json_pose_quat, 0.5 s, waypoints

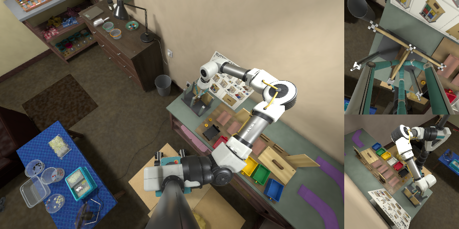R 563 -273 152, 1 -1 -100, -81 -58 -1, 6, tips 0 -14 200, 6 4 199, -7 4 199. Base. Camera 86 -25 1033, 36 -2 -93, -9 -100 -1
{"arm": {"position": [0.563, -0.273, 0.152], "rotation": [0.001, 0.890, -0.457, 0.008], "gripper": 0.006, "thumb": [0.000, -0.014, 0.200], "index": [0.006, 0.004, 0.199], "middle": [-0.007, 0.004, 0.199]}, "base": [0.000, 0.000, 0.000]}

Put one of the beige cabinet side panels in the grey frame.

{"arm": {"position": [0.562, -0.273, 0.152], "gripper": 0.032, "thumb": [0.000, -0.024, 0.200], "index": [0.019, 0.011, 0.199], "middle": [-0.019, 0.011, 0.199]}}
